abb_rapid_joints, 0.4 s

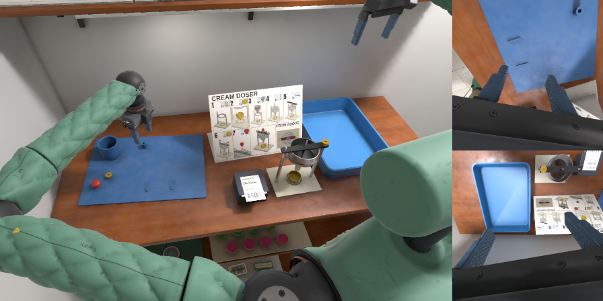R joints 129 65 -93 113 -61 113 -127, 584 -376 599, 0 0 -100, 0 100 0, 110. L joints 100 56 -99 103 95 -88 -90, 778 326 268, -1 0 -100, 68 -74 0, 60. Torso joints 711. Base. Camera 16 380 1004, 59 -30 -75, -41 -91 4
T_ROB_R: MoveAbsJ [128.8,65.4,-92.7,113.0,-61.3,112.7,-127.0], vmax, fine, tool0;
T_ROB_R: g_MoveTo 110.0;
T_ROB_L: MoveAbsJ [99.8,55.6,-98.5,103.3,95.2,-88.2,-90.2], vmax, fine, tool0;
T_ROB_L: g_MoveTo 59.8;
Set_torso [711.4];
Set_base [0.0,0.0,0.0];

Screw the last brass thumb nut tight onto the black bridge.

T_ROB_R: MoveAbsJ [128.4,65.8,-92.9,113.6,-61.7,112.2,-126.9], vmax, fine, tool0;
T_ROB_L: MoveAbsJ [93.5,57.6,-99.4,98.1,90.5,-82.9,-83.9], vmax, fine, tool0;
Set_torso [719.4];
